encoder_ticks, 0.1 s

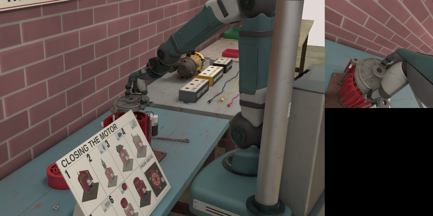R joints 12 -4 131 9 9, 513 -79 237, 14 6 -99, 94 -33 12, 51, tips 14 2 125, 15 92 125, 6 45 63. Torso joints 569. Base. Camera -331 1032 720, 52 -79 -34, -83 -56 2
2189,2004,3540,2145,2145,51,14,2,125,15,92,125,6,45,63,569,0,0,2048

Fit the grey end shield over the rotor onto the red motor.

2191,2009,3549,2128,2143,36,17,39,120,18,56,121,6,45,63,569,0,0,2048
